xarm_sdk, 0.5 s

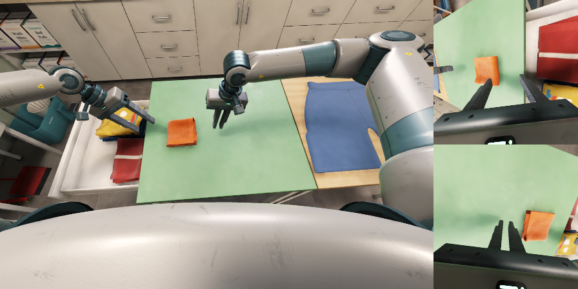R 489 -4 906, -3 19 -98, -9 98 19, 15. L 491 293 904, 1 -48 -88, -15 86 -48, 78. Base. Head 0 63. Camera 118 2 1467, 45 0 -89, 0 -100 0
right.set_servo_cartesian([488.6, -3.6, 906.2, 169.0, -0.5, -174.7])
right.set_gripper_position(102)
left.set_servo_cartesian([491.0, 293.4, 904.4, -151.3, -3.8, -172.1])
left.set_gripper_position(520)
base.move(0.0, 0.0, 0.0)
head.move(0.0, 63.1)

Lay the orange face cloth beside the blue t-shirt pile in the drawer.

right.set_servo_cartesian([493.0, 48.3, 903.7, 174.3, -0.3, -175.3])
right.set_gripper_position(62)
left.set_servo_cartesian([486.2, 330.0, 881.5, -136.4, -4.6, -172.2])
